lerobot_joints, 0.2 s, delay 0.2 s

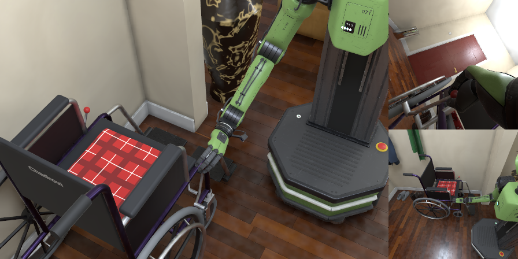R joints -8 19 77 19 -12, 523 -310 529, 78 -29 -56, 62 43 65, 8, tips 15 34 123, 22 57 125, 3 59 126, -12 53 122. Torso joints 482. Camera 1314 211 1887, -52 -36 -77, -50 86 -6
{"j1.pos": -8.3, "j2.pos": 19.3, "j3.pos": 76.8, "j4.pos": 18.9, "j5.pos": -12.1, "grip.pos": 9, "thumb_x.pos": 15.3, "thumb_y.pos": 34.2, "thumb_z.pos": 123.2, "index_x.pos": 21.7, "index_y.pos": 56.7, "index_z.pos": 124.7, "middle_x.pos": 3.3, "middle_y.pos": 58.6, "middle_z.pos": 126.1, "ring_x.pos": -12.5, "ring_y.pos": 52.8, "ring_z.pos": 122.0, "t1.pos": 482.4}

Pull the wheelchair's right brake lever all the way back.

{"j1.pos": -6.0, "j2.pos": 18.3, "j3.pos": 78.0, "j4.pos": 13.2, "j5.pos": -16.0, "grip.pos": 0, "thumb_x.pos": 15.2, "thumb_y.pos": 44.6, "thumb_z.pos": 120.3, "index_x.pos": 20.5, "index_y.pos": 48.6, "index_z.pos": 121.5, "middle_x.pos": 4.5, "middle_y.pos": 52.7, "middle_z.pos": 123.0, "ring_x.pos": -12.5, "ring_y.pos": 52.7, "ring_z.pos": 122.0, "t1.pos": 482.7}
